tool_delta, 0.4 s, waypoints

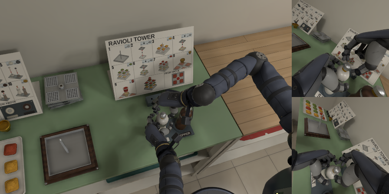R 132 826 431, 0 100 0, -91 0 42, 36, tips 15 22 124, 24 72 125, 6 73 125, -10 40 66, -21 39 60. L 128 874 424, 40 45 80, 89 0 -45, 45, tips 15 -6 124, 15 -87 125, 6 -44 75, -10 -40 66, -22 -39 59. Base. Camera 1015, 6 85 52, 100 -7 0

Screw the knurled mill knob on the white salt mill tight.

R460498454500500499501t500500500i500500500m500500500r500500500l500500499 L495500451499500500501t500501500i500500500m501500500r500500500l500500500 B500500500
